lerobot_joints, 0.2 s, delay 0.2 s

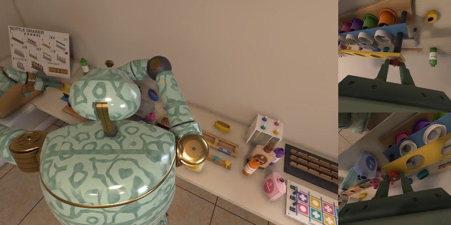R joints 124 -14 -112 89 -108 100 -70, 414 69 190, 30 -29 -91, 71 71 1, 29. L joints 81 68 -77 71 -63 70 89, 582 391 189, 44 -70 -57, 85 53 0, 29. Torso joints 342. Base. Camera -258 -113 902, 67 -9 -74, -5 -100 8
{"right_j1.pos": 124.2, "right_j2.pos": -14.1, "right_j3.pos": -111.7, "right_j4.pos": 89.0, "right_j5.pos": -108.0, "right_j6.pos": 99.7, "right_j7.pos": -69.7, "right_grip.pos": 27, "left_j1.pos": 80.5, "left_j2.pos": 67.8, "left_j3.pos": -76.5, "left_j4.pos": 71.0, "left_j5.pos": -63.2, "left_j6.pos": 70.5, "left_j7.pos": 88.9, "left_grip.pos": 26, "t1.pos": 341.7, "forward.pos": 0.0, "left.pos": 0.0, "turn_left.pos": 0.0}

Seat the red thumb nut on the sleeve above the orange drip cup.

{"right_j1.pos": 124.2, "right_j2.pos": -14.2, "right_j3.pos": -111.7, "right_j4.pos": 89.1, "right_j5.pos": -108.1, "right_j6.pos": 99.6, "right_j7.pos": -69.5, "right_grip.pos": 23, "left_j1.pos": 80.7, "left_j2.pos": 67.8, "left_j3.pos": -76.7, "left_j4.pos": 71.1, "left_j5.pos": -63.5, "left_j6.pos": 70.5, "left_j7.pos": 89.1, "left_grip.pos": 23, "t1.pos": 341.7, "forward.pos": -0.1, "left.pos": 0.0, "turn_left.pos": 0.0}
